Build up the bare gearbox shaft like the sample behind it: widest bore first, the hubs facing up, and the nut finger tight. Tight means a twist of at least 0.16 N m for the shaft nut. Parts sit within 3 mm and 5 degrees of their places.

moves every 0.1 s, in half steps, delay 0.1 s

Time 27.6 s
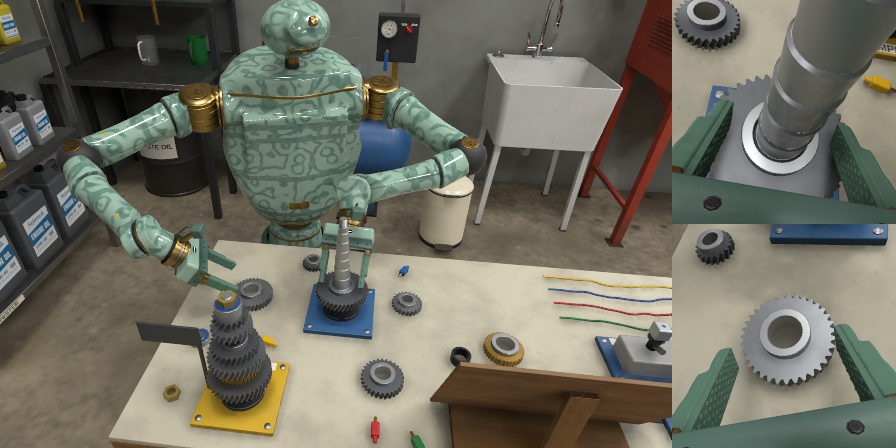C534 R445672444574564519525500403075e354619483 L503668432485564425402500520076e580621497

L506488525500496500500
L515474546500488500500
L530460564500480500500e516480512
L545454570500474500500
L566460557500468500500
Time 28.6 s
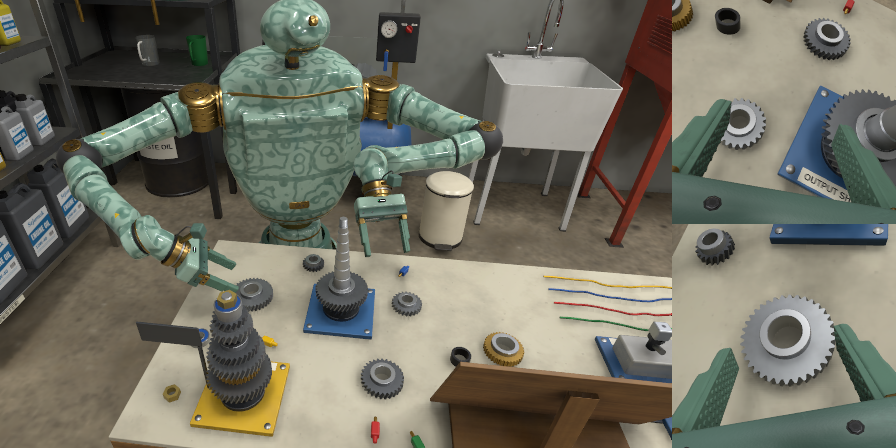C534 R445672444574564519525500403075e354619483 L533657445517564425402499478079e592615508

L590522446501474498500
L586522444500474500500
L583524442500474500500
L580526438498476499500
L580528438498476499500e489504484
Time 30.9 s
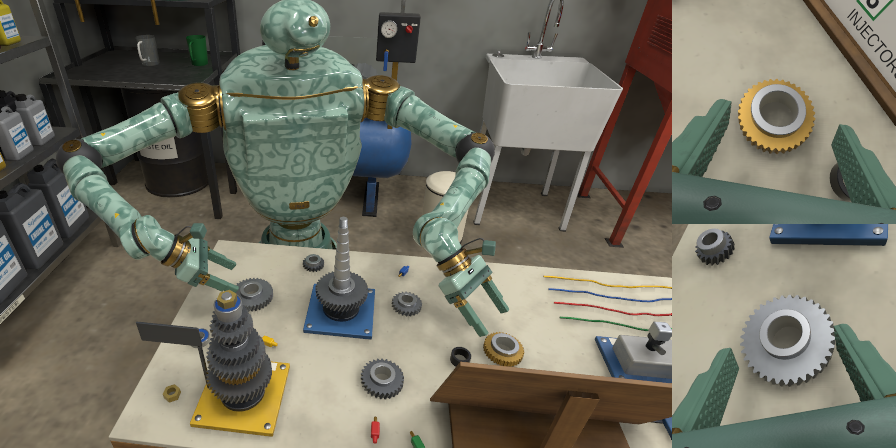C534 R445672444574564519525500403075e354619483 L583674411555565447431500428079e586620503

L533540475
L524536479
L514526488
L507514492
L504506498
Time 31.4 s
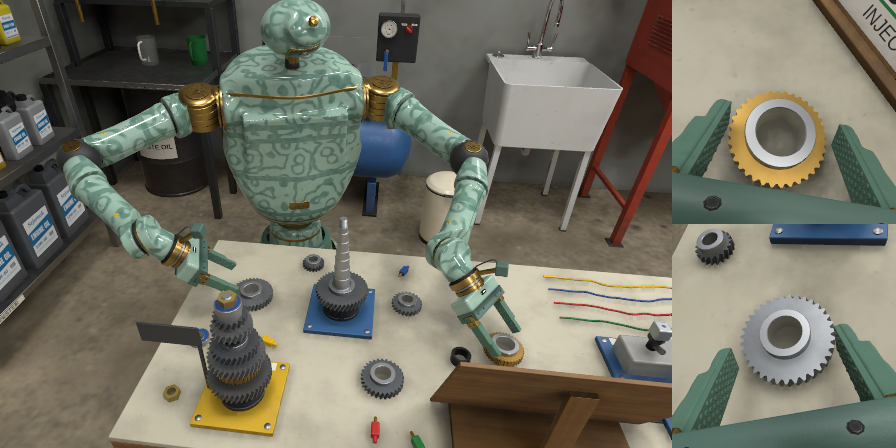C534 R445672444574564519525500403075e354619483 L590683405555564447431499428079e582624500

hold
hold
L499498502500500500460
L499498502500500500460
L502498501500500500460
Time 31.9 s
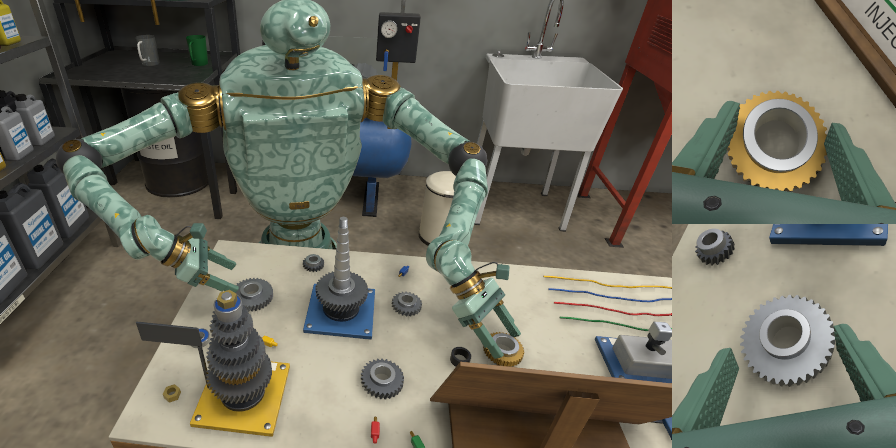C534 R445672444574564519525500403075e354619483 L590684405555564447431499428055e582625500

L500498500501500498490
L502496501501502498490
L504484500500508500490
L507464500500514500500
L496430502498522499500
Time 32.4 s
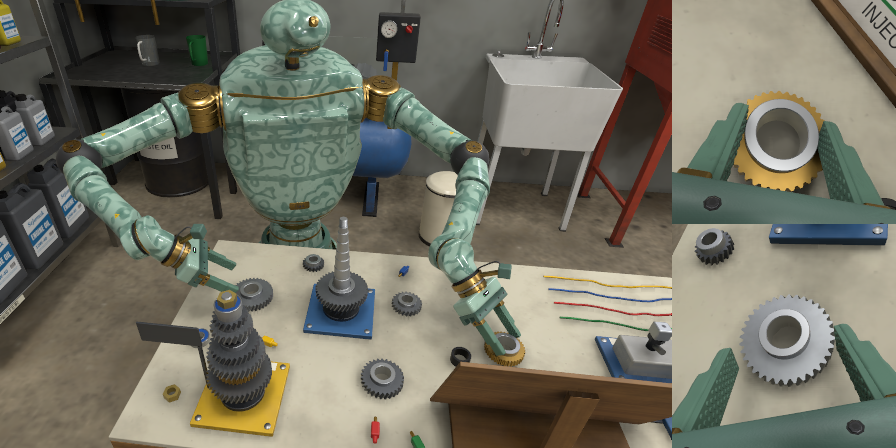C534 R445672444574564519525500403075e354619483 L591683405553565445428500431054e583624501

L480406507498530499500e542448534
L462400513500530500500e537446531
L449404519500526500500e530454527
L439414520500524500500e522464522
L434416522500524500500e514466515
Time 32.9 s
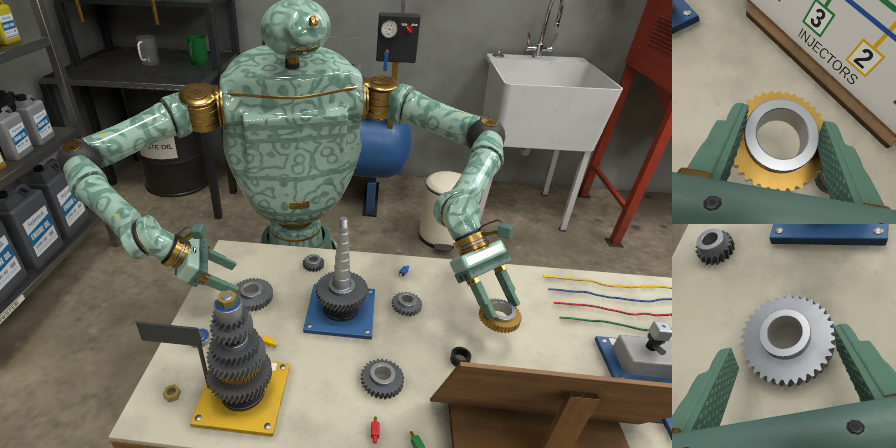C534 R445672444574564519525500403075e354619483 L583660407538565433413500451054e593613509

L429418523498522499500e511466513
L426422526498522499500e507468509
L423426524500520500500e502468504
L422428526499520502500e498468499
L417430528497520501500
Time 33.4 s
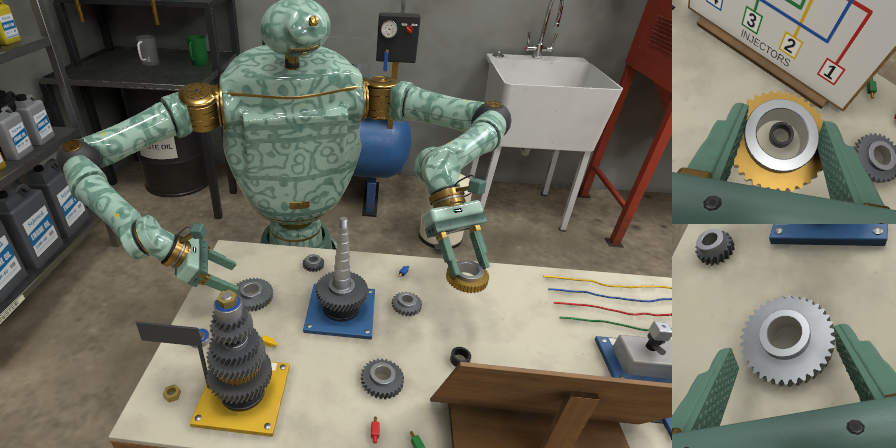C534 R445672444574564519525500403075e354619483 L563640414523565427405500469054e596604512

L416434529498520499500
L414438528500520500500
L411442529500520500500
L410446531498520499500
L407448531498522499500
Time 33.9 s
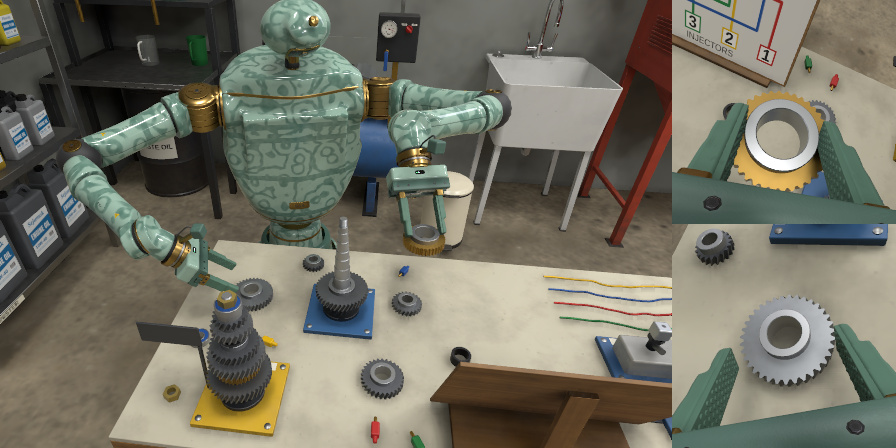C534 R445672444574564519525500403075e354619483 L541624422510565424401500488054e593596509

L404454534499522502500
L401462535499522502500
L399472533498524499500
L402482533498526499500e467478474
L420494530500524500500e473486479
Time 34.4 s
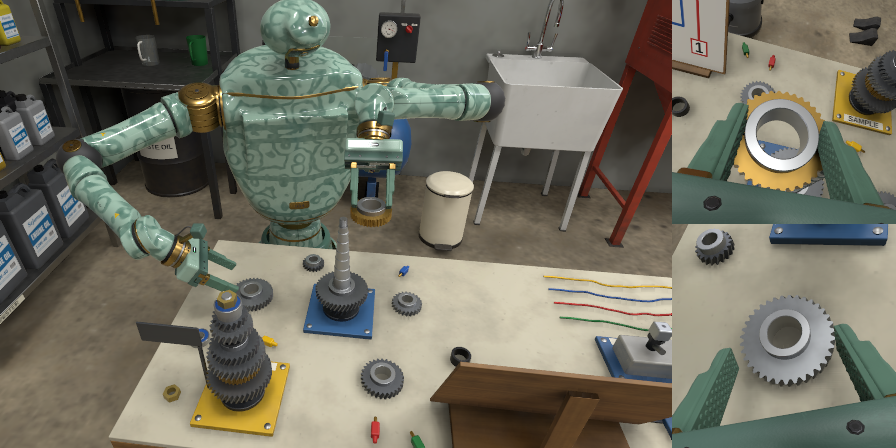C534 R445672444574564519525500403075e354619483 L514615430493564424400500509054e585588503

L443502522500518500500
L470502512499510502500
hold
hold
hold
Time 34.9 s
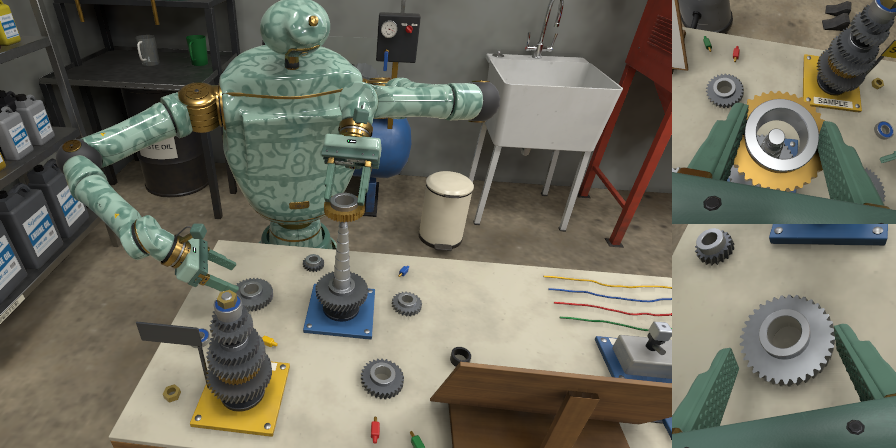C534 R445672444574564519525500403075e354619483 L504615434484564425402500520054e581587499

R523518509 L499516495
R542538515 L497538489
R542544515 L499560490
R531538511 L501572498
R518526508 L500576504
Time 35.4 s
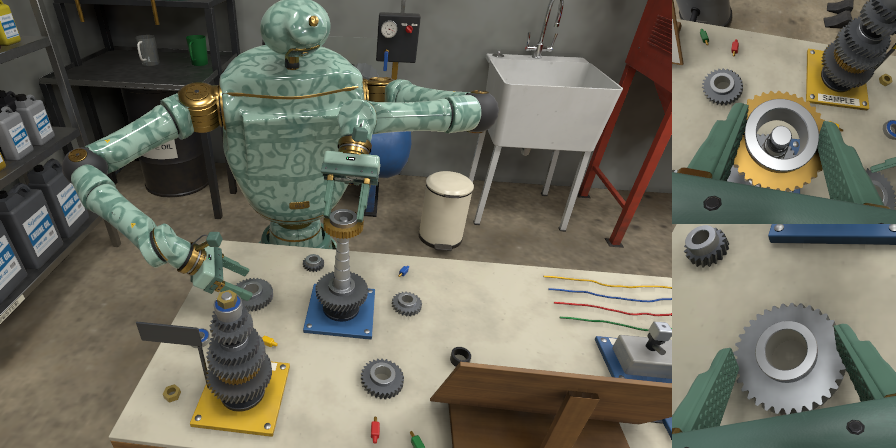C534 R452679446574564519525500403075e357623480 L503626432484564425402500520054e581592497

R509514505500500500460 L500578504
R503504502500500500460 L501580503
R502500501500500500460 L501578503
R501498503500500500490 L500566504
R501498503500500500490 L500552504
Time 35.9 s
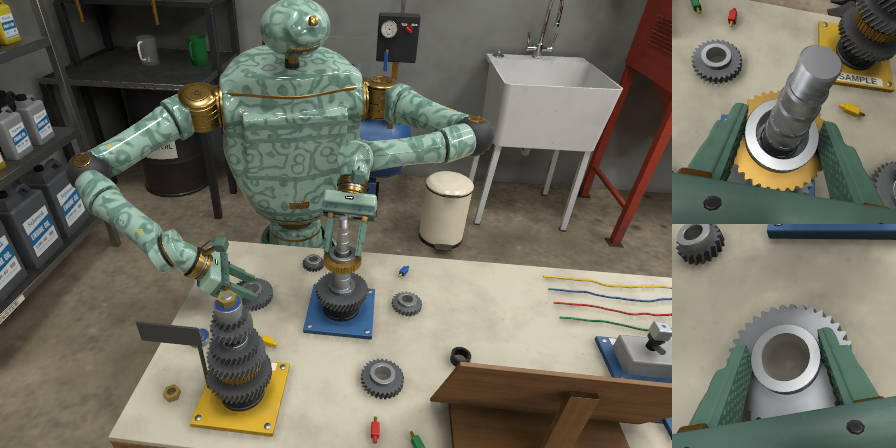C534 R454682447574564519525500403052e359625479 L504648431485564425402500520054e581607496

R501498503500500500490 L501542503
L501534503
L501528503
L501524503
L501518503
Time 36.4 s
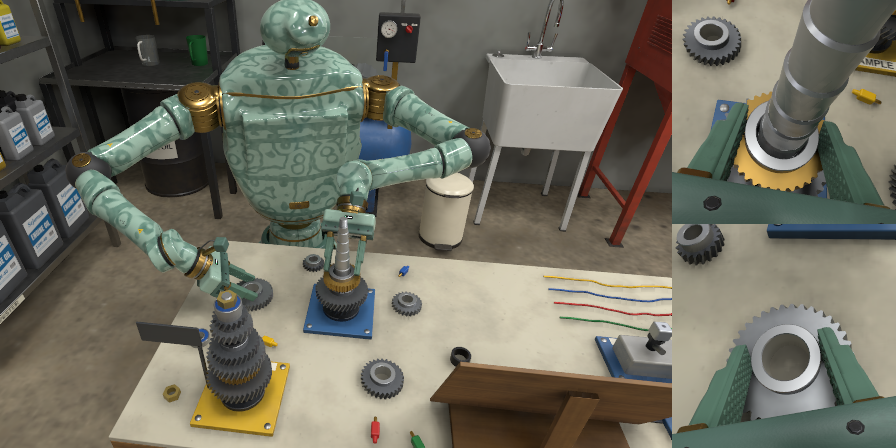C534 R454682447574564519525500403052e359625479 L504660432485564425402500520054e581615497

L501510503
L501504503
hold
hold
L499502502501500498519
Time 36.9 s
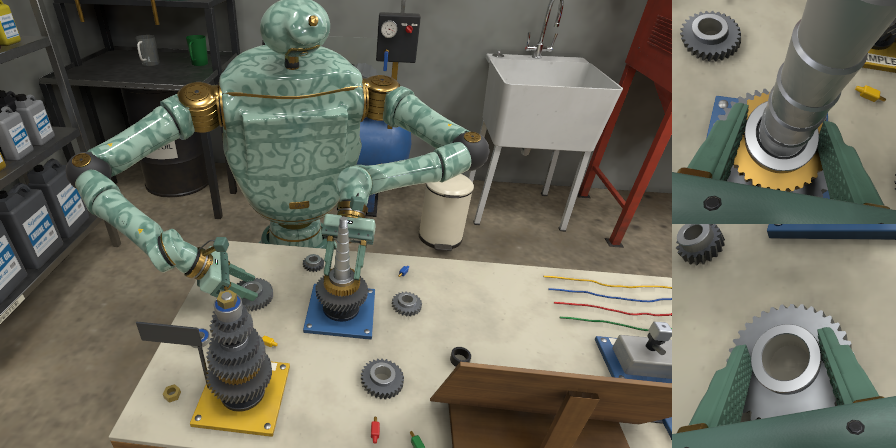C534 R454682447574564519525500403052e359625479 L504662432484563424402500520054e581617497

R500498500
hold
L502500501
R499488502500502500500 L504490509
R499470502500508500500 L506472525500502500500
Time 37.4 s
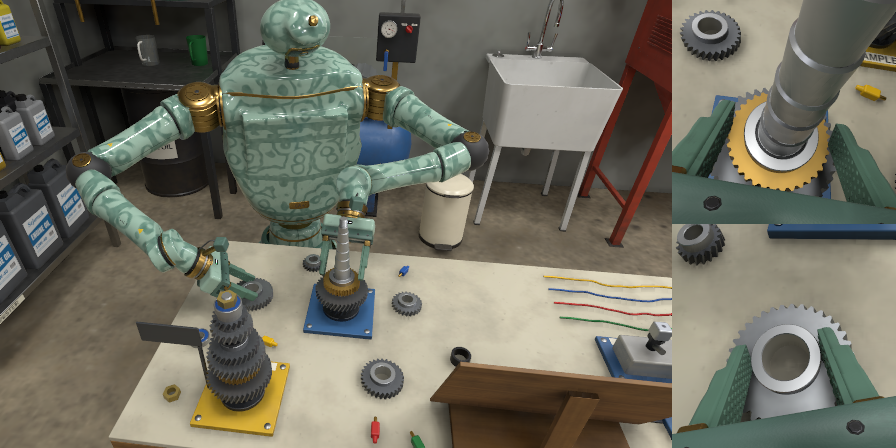C534 R454682447574564519525500403052e359625479 L504662432485564425402500520073e581617497

R501438503498514499500e480466511 L514450543
R504408505498518499500 L522434557500502500500
R510390506501520498500 L538436555502504501500
R519390507501522498500 L559450542502506501500
R529394506499522497500 L568476510500506500500
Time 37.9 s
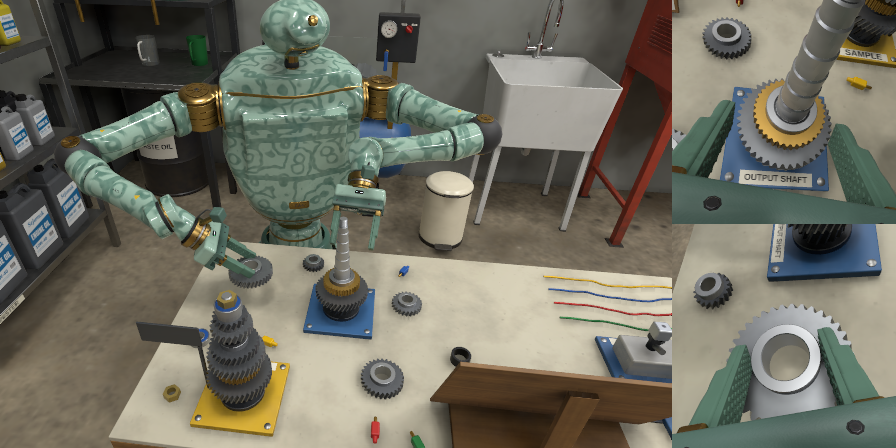C534 R455663448576565507509500400052e354617482 L511648443482564425403500523073e589609504

R536396505499522497500 L566512471500506500500
R543400502501522498500 L553538441
R548404501499520497500 L539548426500504500500
R556406500499520497500e535458465 L526552420500504500500
R561408499499522497500e544448461 L518552418500504500500
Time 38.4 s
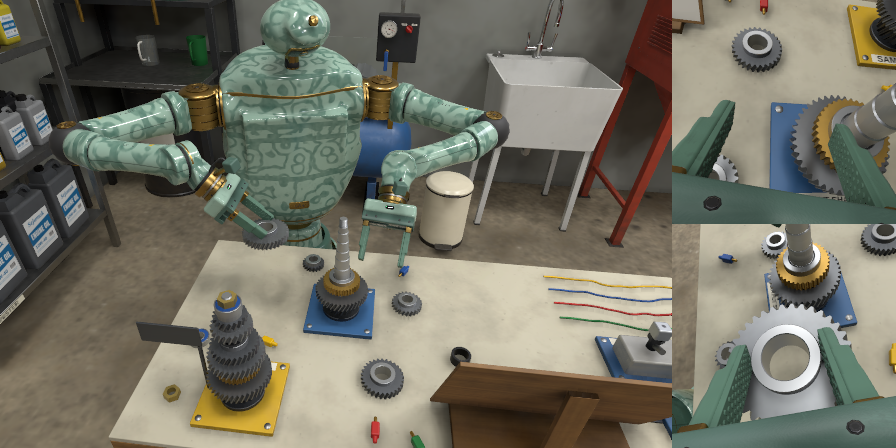C534 R466637449576565491489500401052e356607479 L525655431479564426404500527073e597611514

R565414496501522498500 L510548416
R570420495499522497500 L504546414498502499500
R575426491499522497500 L498546413498502499500
R579432484499524497500 L494546411
R581448476499526497500 L493538422498502499500
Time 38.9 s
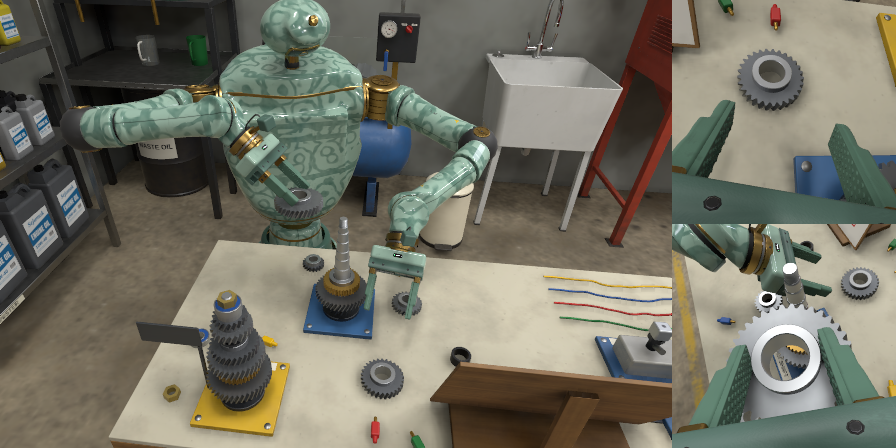C534 R486617446572565475468500405052e373593467 L526668407477565427405500530073e588617503

R584468464499528497500 L493528438
R572488461499526497500 L493516461
R549508464498520499500 L496506484
R522512474498512499500
R506504490
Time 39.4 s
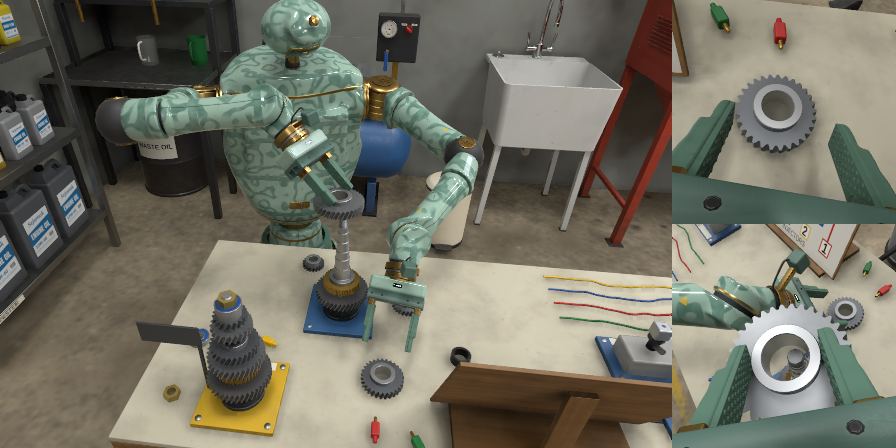C534 R504614436565565460448500415052e396586459 L525674395477564427405500531073e577619495

hold
R496496502 L499498502
hold
hold
R504514498e505502499 L496514479
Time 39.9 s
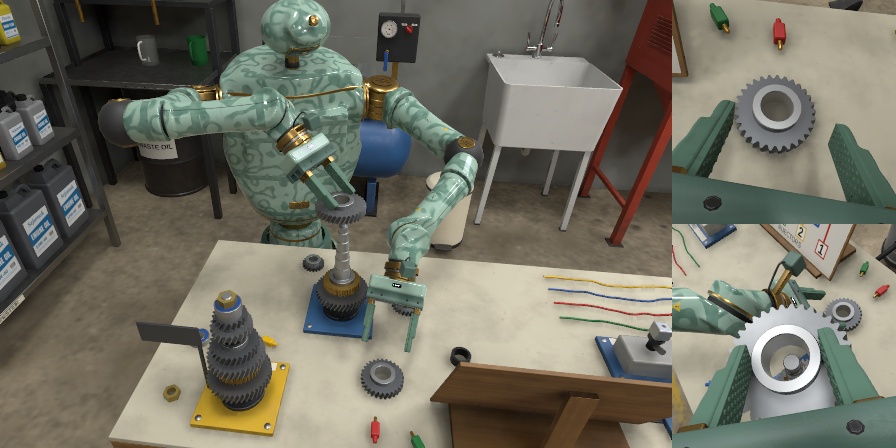C534 R504615435565564459447500415052e397586459 L525674395477564427405500530073e577619494

R508536495 L495530458
R505562496 L493536457
R500578500 L491532467
R499586506 L494522483
R497586505 L498514492499500502460
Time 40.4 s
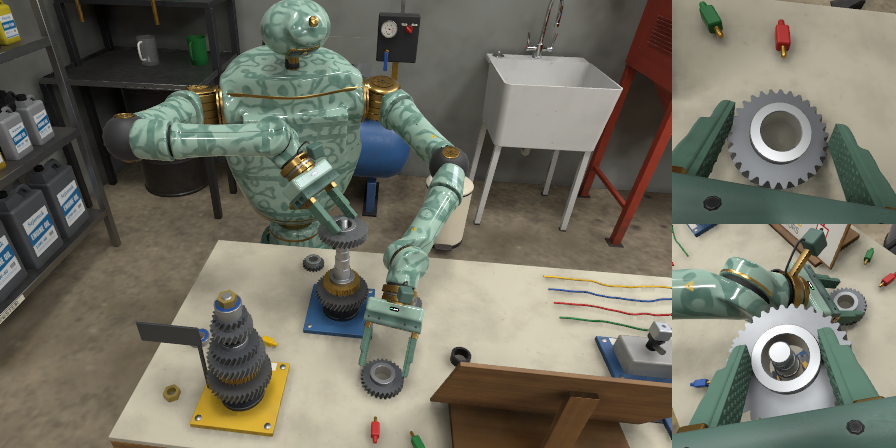C534 R506630434565564459447500415052e398593457 L523682386477564427405500531073e568623489

R498574503 L499506497499500502460
R498560503e505534499 L500500500500500500460
R499544506e503524499 L499496502500500500460
R499534506e503522499 L499496502498500499490
R498528503e504520500 L499496502498500499490
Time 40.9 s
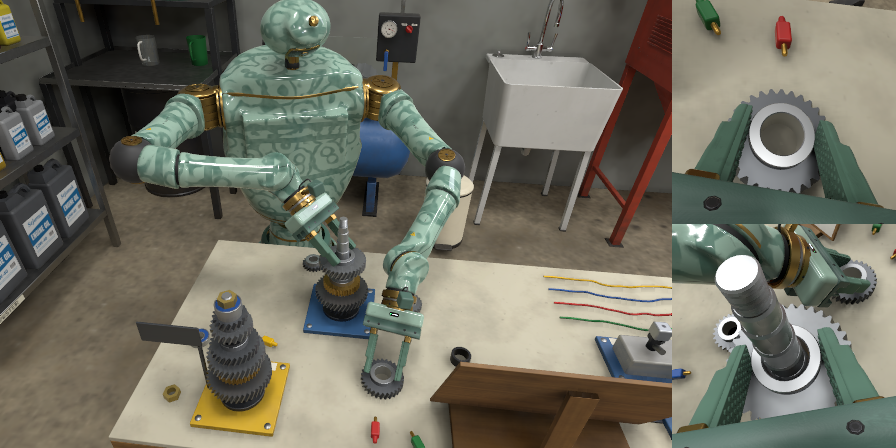C534 R506648434565564459447500415052e399605456 L523684386476564427405499531049e566624488

R498522503e502518501 L499496502500500500490
R496516502e502512501
R496510502
R498502503
hold
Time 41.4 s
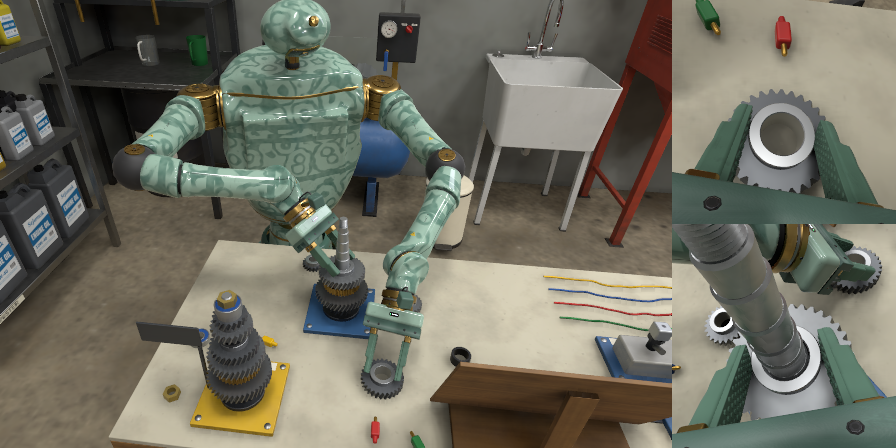C534 R506655434565564460447500415052e399609456 L523684386476564427405499531049e566624488

hold
hold
hold
L499494502
R498492503
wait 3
R498496503500502500518
hold
R498498503500500500500
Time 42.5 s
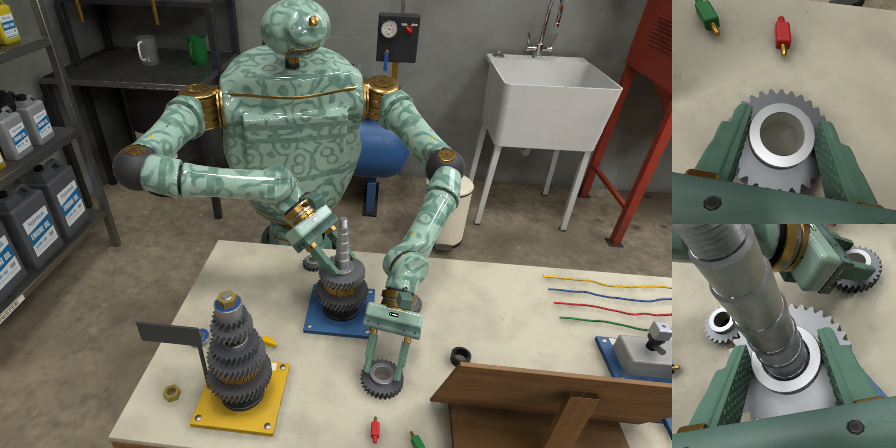C534 R506654434565564459446500416060e399609456 L523684386476564427405499531049e565624488

L501494503
R491490504500498500500 L501484503
R478468510500496500500 L501464503
R455452513500492500500 L498436503e518460501
R429450507500488500500 L498410508500502500500
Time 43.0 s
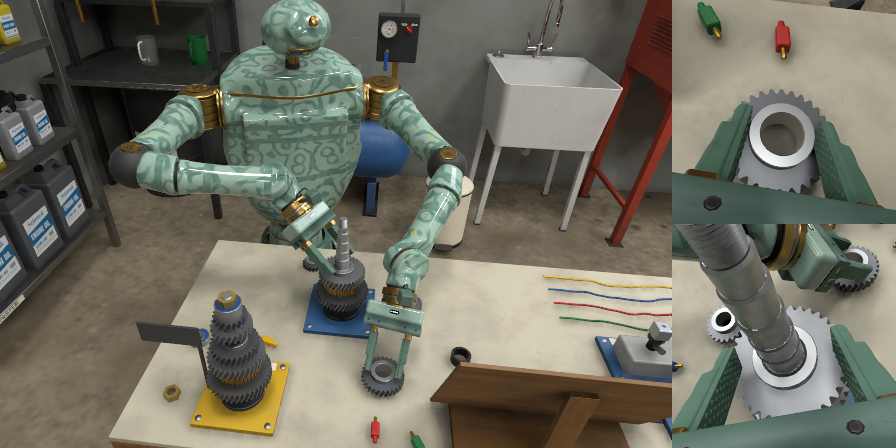C534 R504651435565564460448500415070e396607456 L523681386476564427405500531049e567622488

R410458498500486500500 L496394511500504500500
R403474492500486500500 L495390513498504499500
R401490483500488500500e406486549 L493392517497504501500
R399504478500488500500 L491394520499504502500
R400514476502488501500 L489394526500504500500
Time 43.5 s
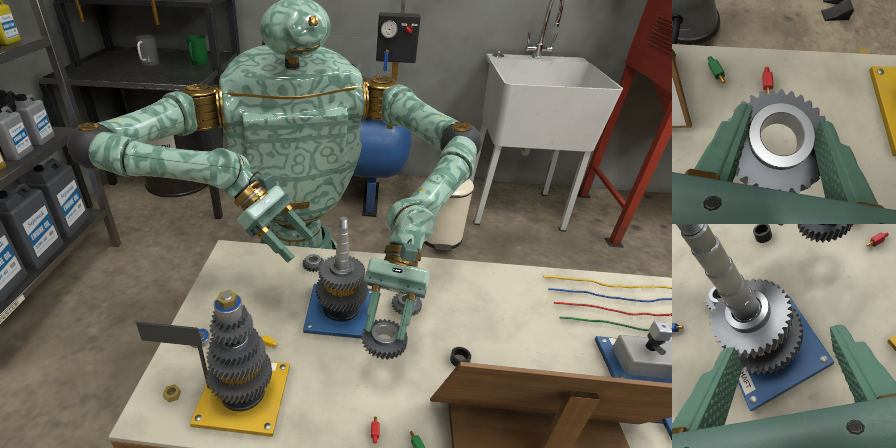C534 R481643434570564467458500409070e372601466 L522655388474564428406500533049e573607490

R401524474502490501500 L486396531500504500500
R404530474500490500500 L484400539499504502500
R407536473499490502500 L481404549499506502500e519444523
R410540472499490502500 L477412559500506500500
R411546473500490500500 L473422570500506500500
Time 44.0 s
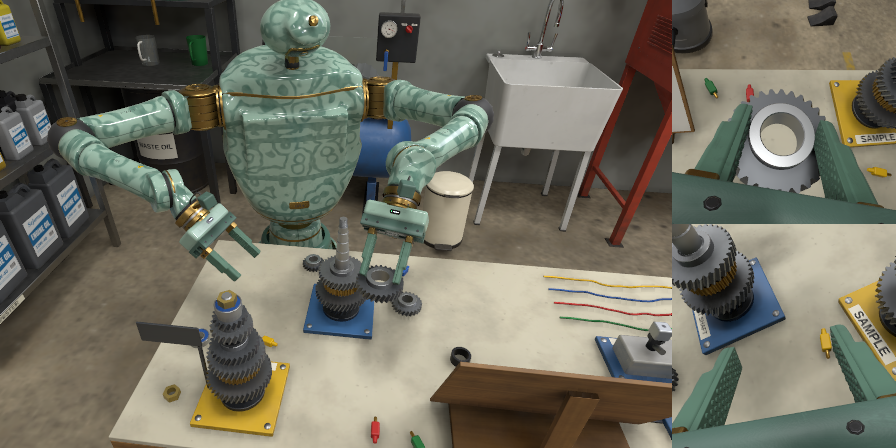C534 R455649426572564475467500406070e355605480 L518629398471564429407500537049e579593495

R414550473500490500500 L468436578500506500500
R417556475501490503500 L465452586499506502500
R422560475499490502500 L461470593499506502500
R427566478499488502500 L459486597500506500500e518474529
R437564481499490502500 L464498588500506500500e515480525
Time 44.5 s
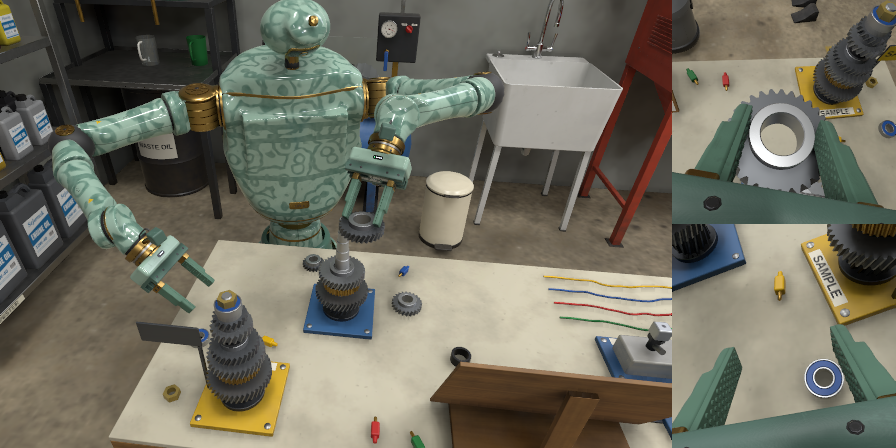C534 R432664418575564482476500403070e350612486 L510614419467564430409500542049e585583504

R454554487500492500500 L474506568500504500500e511492516
R474536494500494500500 L485506542e507496509
L492502518500502500500e501496503
R497502501
R499498502
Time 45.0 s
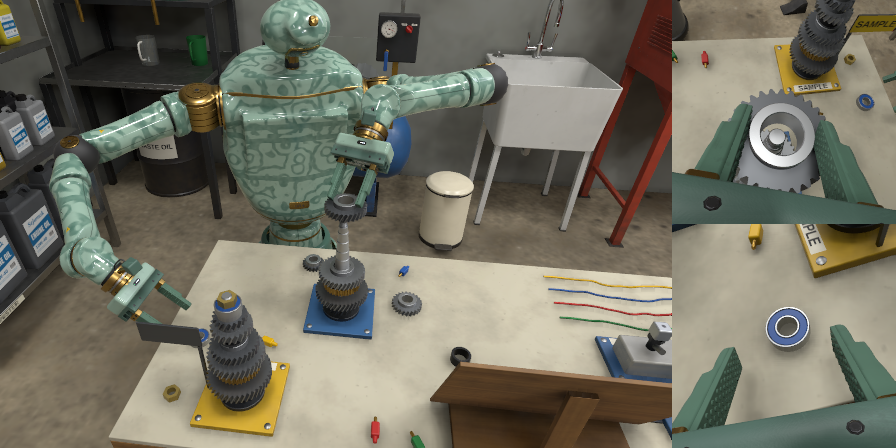C534 R421676415576564487482500402070e352617485 L504615434466564432411500545049e587580507

L501496503
hold
hold
R500500500 L501498503
hold
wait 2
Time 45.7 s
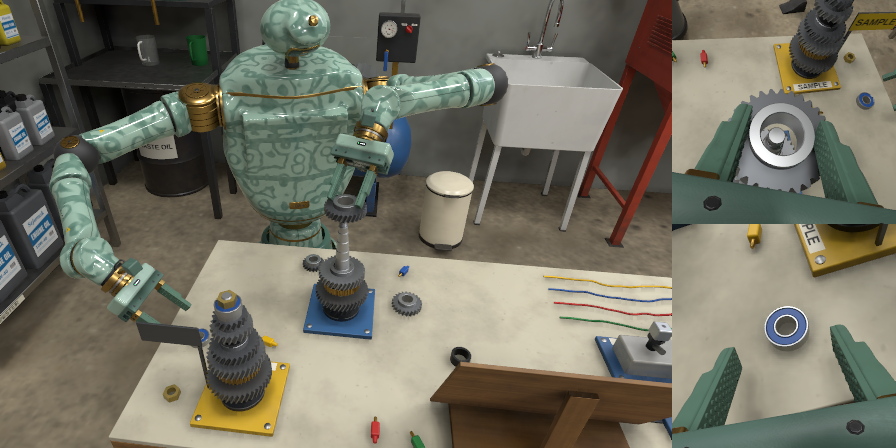C534 R421676414576564486482500402070e352617484 L504616434465564432411500545049e587580507

L496514495
L494536487
L496552491
L498560499
L500566504
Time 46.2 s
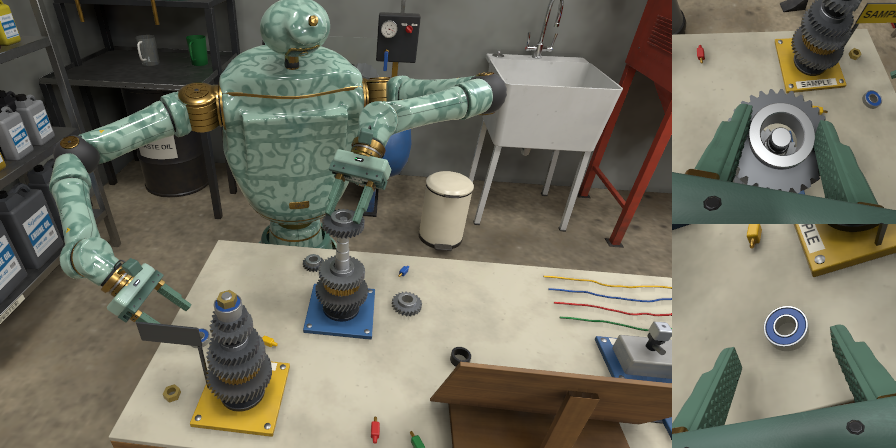C534 R421676414576564486482500402070e352617484 L503625431466564432411500545049e586584505

L500564504
L501556503
L501546503
L501536503
L500530504
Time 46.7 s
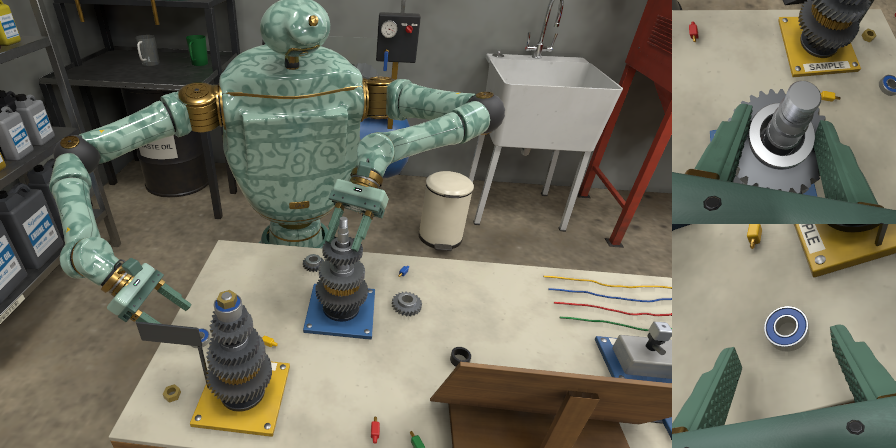C534 R421676415575564486482500402070e352617484 L503641431466564432411500545049e587595502

L500526504499500502500
L501524503
L501518503
L501510503
L501502503
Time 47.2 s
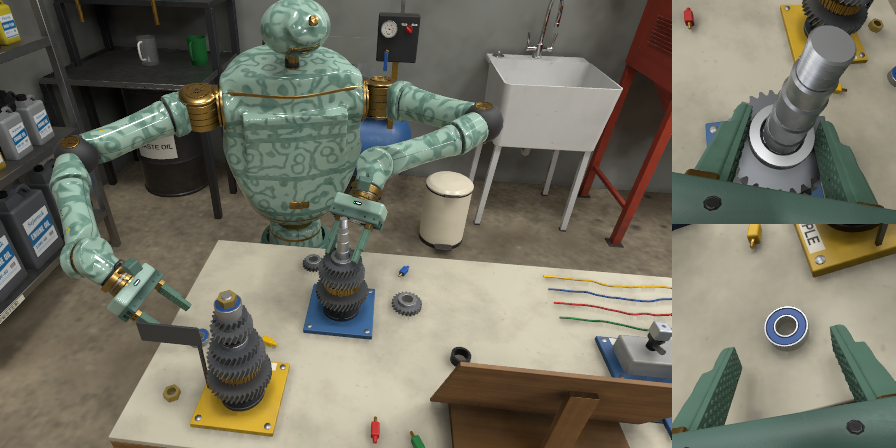C534 R421676415575564486482500402070e352617484 L503649432465564431411500545049e587601502

hold
hold
L499502502501500498518
hold
hold
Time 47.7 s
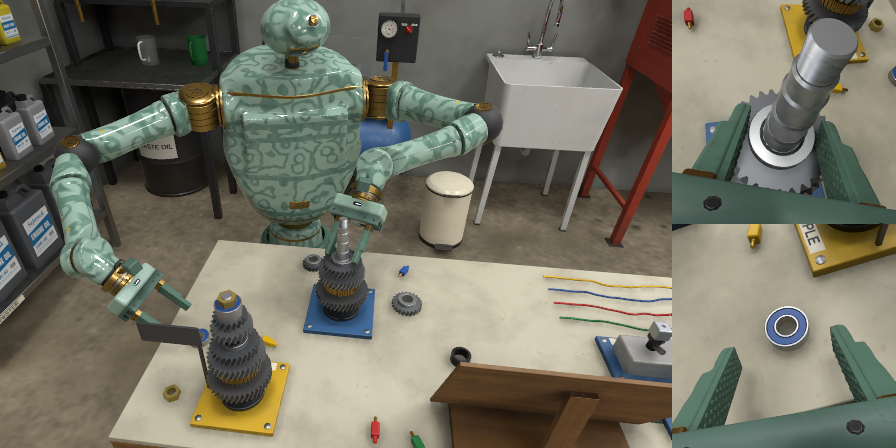C534 R421676415576564486482500402070e352617484 L503649432465564431411500545065e587601502

hold
L507494511500498500500
L518482529500494500500
L530470548500486500500
L545464561500480500500
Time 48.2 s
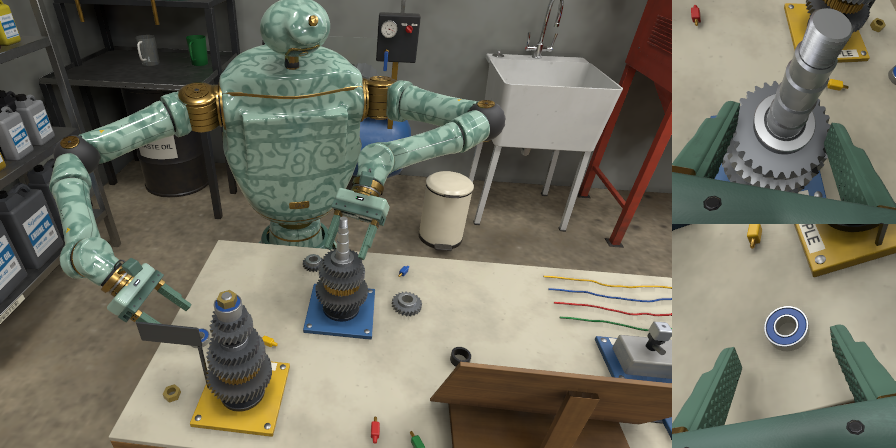C534 R421676415576564486482500402070e352617484 L506647436468564430409500542067e589600503

L560466556500474500497
L571480542500470500500
L578498518500466500500
L579518491503464499500e515500523
L575534467503466499500
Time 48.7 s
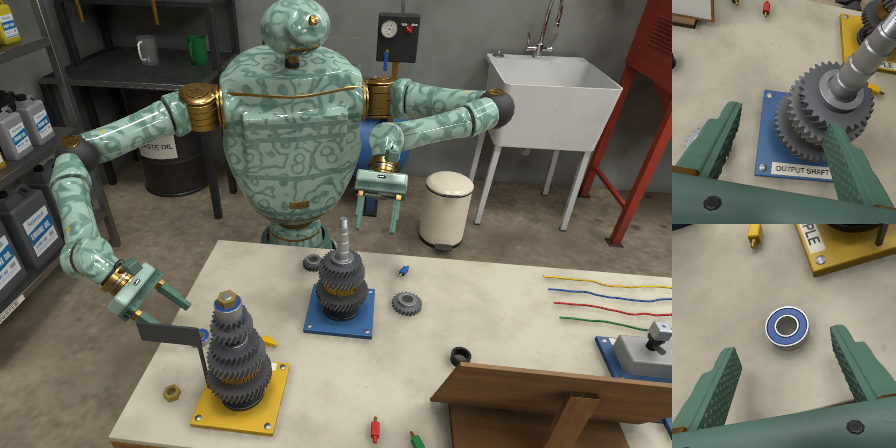C534 R421676415576564486482500402070e352617484 L524642446487564424401499517064e597598515

L570544453500468500500
L565552445500470500500
L559552439501472498500
L553552438499474497500
L551554437498476499500
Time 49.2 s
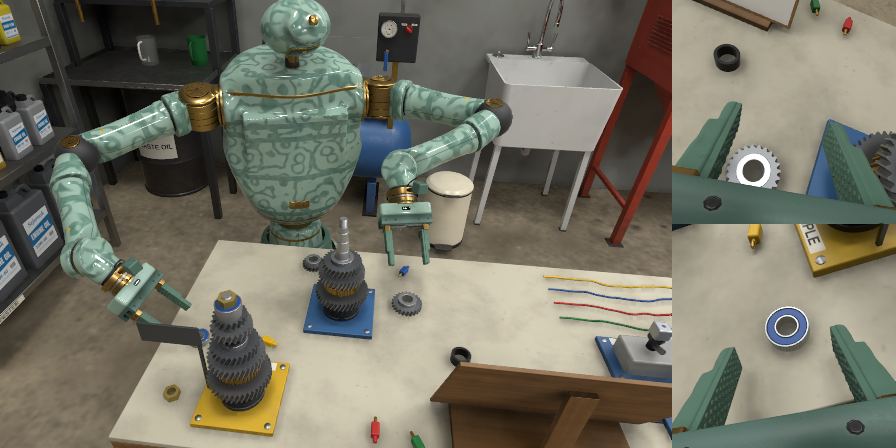C534 R421676415575564486482500402070e352617484 L541655431509564424401500488064e597603513

L551556437500476500500
L551554437500474500500
L551554437498472499500
L552556440498472499500
L548548449498474499500
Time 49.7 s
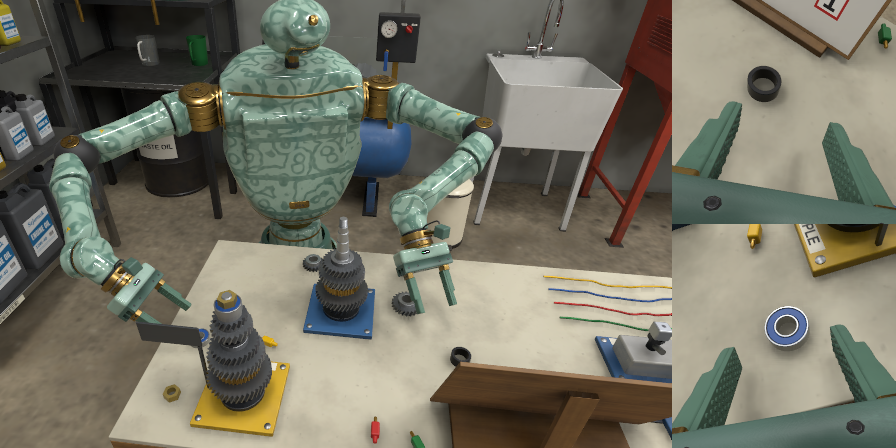C534 R421676415575564486482500402070e352617484 L555670414527564428406500465064e589611504

L539534465500476500500
L525518482500484500500e481506482
L510508494
hold
hold
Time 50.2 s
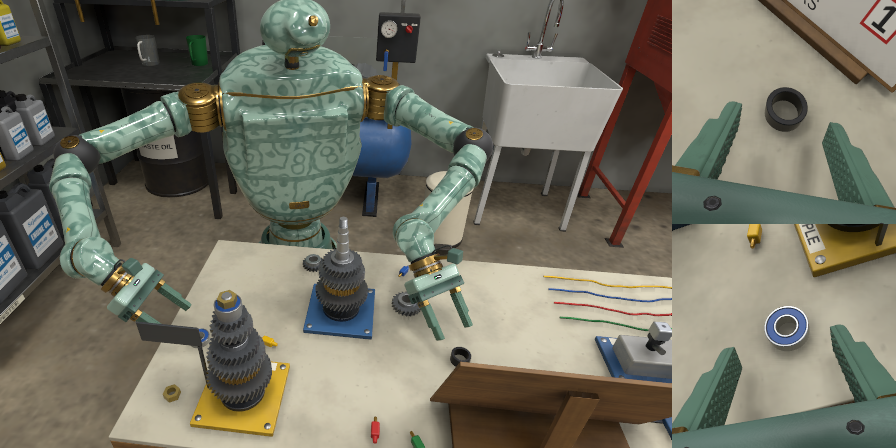C534 R421676415576564486482500402070e352617484 L562677407537564433412500452064e583615499

hold
hold
hold
L498500499
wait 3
L508516482
L515532462
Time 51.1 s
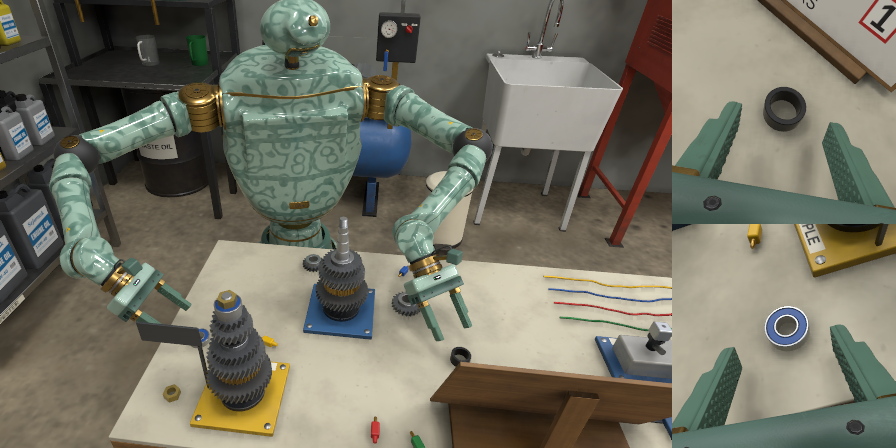C534 R421676415576564486482500402070e352617484 L562678407537564433412500452064e583615498

L516538461
L514534471
L509524484498500499500
L505514491
L502506497
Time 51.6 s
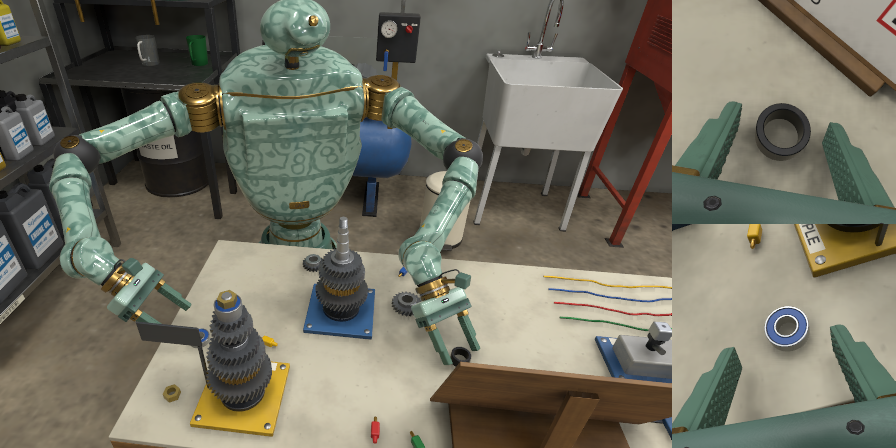C534 R421676415575564486482500402070e352617484 L565687399537564433413500451064e577621494

hold
hold
L500498500500500500460
L500498500500500500460
L499498502500500500460
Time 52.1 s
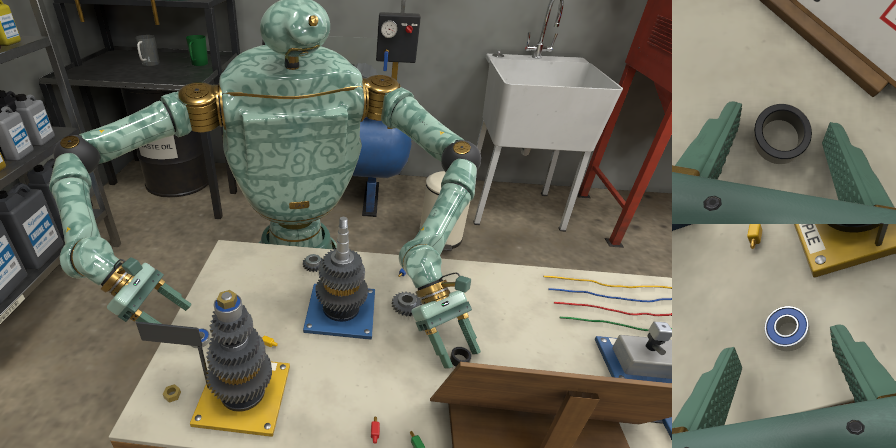C534 R421676415576564486482500402070e352617484 L566688398537564433413500451049e576621494

L499498502500500500461
L499496502
L499478502500504500500
L496454502500512500500
L488426509500520500500
L475406515500524500500
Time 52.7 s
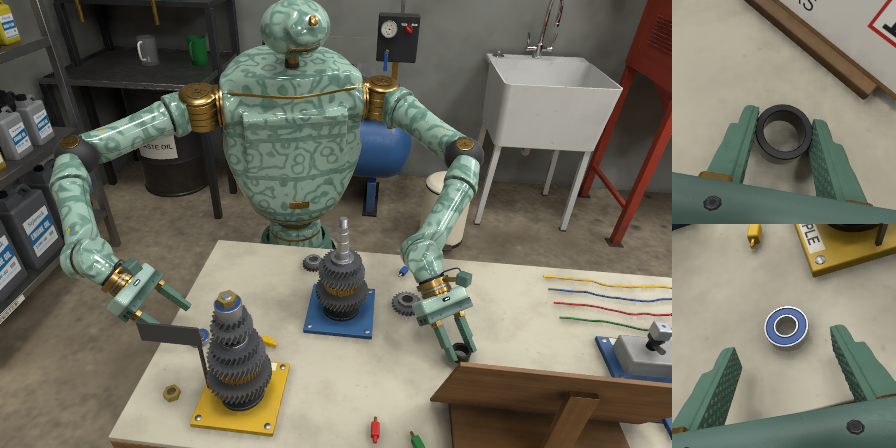C534 R421676415576564486482500402070e352617484 L565683398535564432411500455039e579619495

L465400521502526501500e538438527
L458402524502526501500e531438525
L451406529500526500500e525446524
L444410532500526500500
L438414535500526500500
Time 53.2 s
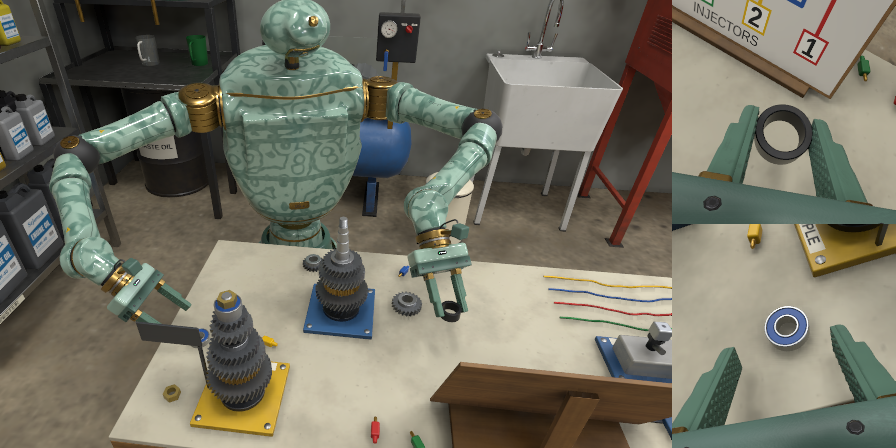C534 R421676415576564486482500402070e352618484 L556657404517564425403500477039e588604502

L434418538500524500500
L430422540502524501500
L427424541502526501500
L422430542500528500500
L418436545500528500500
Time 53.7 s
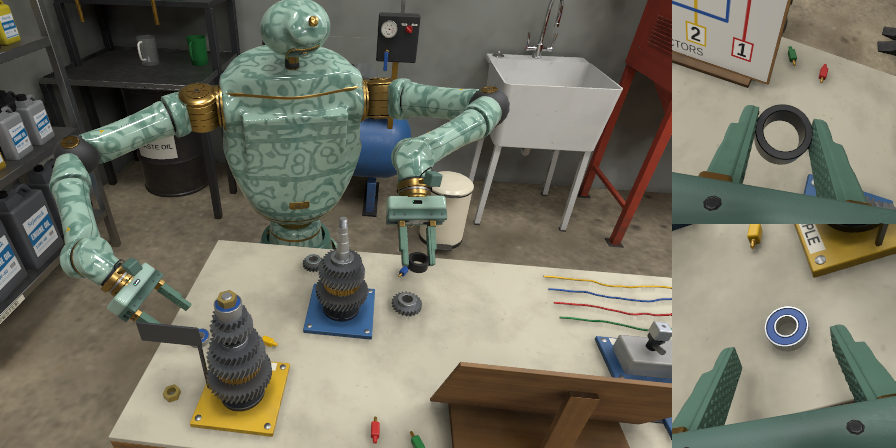C534 R421676415576564486482500402070e352617484 L538635414499564423400500501039e591592507

L413442549500528500500
L411448550500530500500
L410460551502534501500e489468496
L412472551502536501500
L430488540500532500500
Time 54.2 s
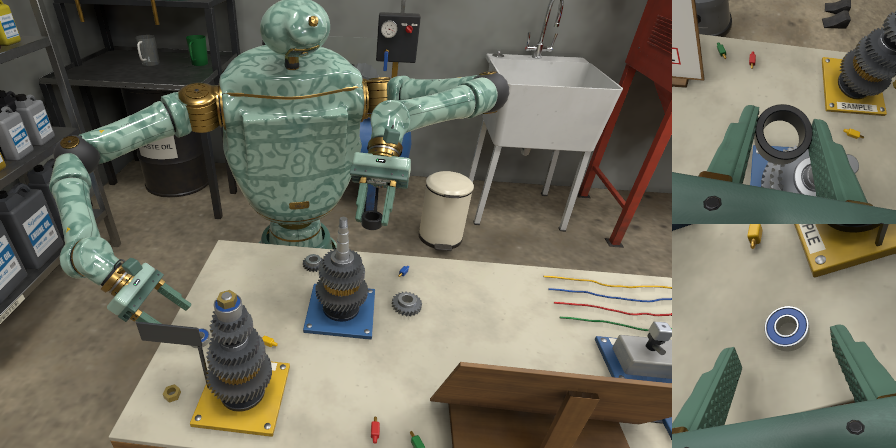C534 R421676415576564486482500402070e352617484 L515621427479564426404500528039e588584507

L454500526500522500500
L476502514502512501500
hold
hold
hold
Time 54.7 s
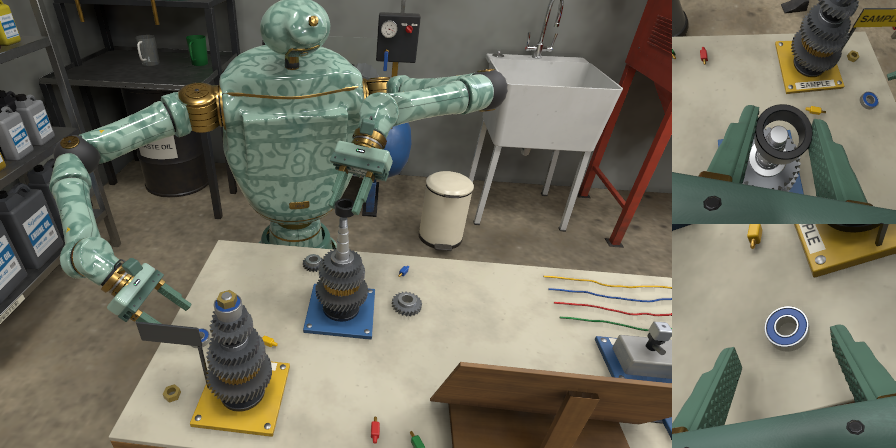C534 R421676415576564486482500402070e352617484 L504619433466564431410500544039e587583506

L497508494
L495518488
L495536492
L498552499497500501500
L499560502
